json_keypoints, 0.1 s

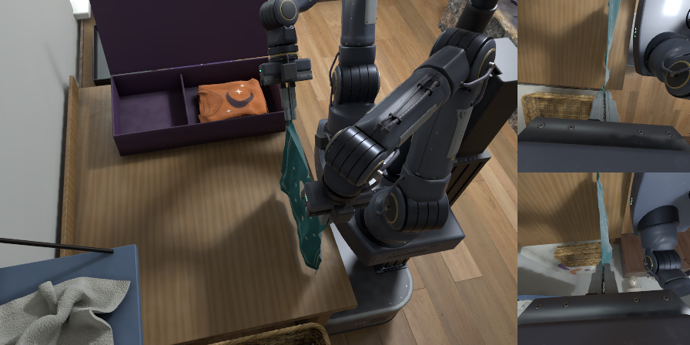R 297 -42 318, 0 71 -71, -100 0 0, 2. L 296 234 321, 0 -8 -100, -100 0 0, 2. Base. Camera 530 591 1040, -14 -55 -82, -98 21 3
{"right": {"points": [297.4, -126.8, 402.9, 307.7, -41.9, 318.0, 286.0, -42.0, 318.1]}, "left": {"points": [296.2, 244.6, 441.1, 285.3, 234.4, 321.5, 307.1, 234.5, 321.5]}, "base": [0.0, 0.0, 0.000]}

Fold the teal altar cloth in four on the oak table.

{"right": {"points": [315.7, -125.9, 384.9, 325.3, -41.3, 299.8, 305.3, -41.4, 299.8]}, "left": {"points": [314.5, 245.0, 422.7, 304.6, 234.8, 303.1, 324.9, 234.9, 303.1]}}
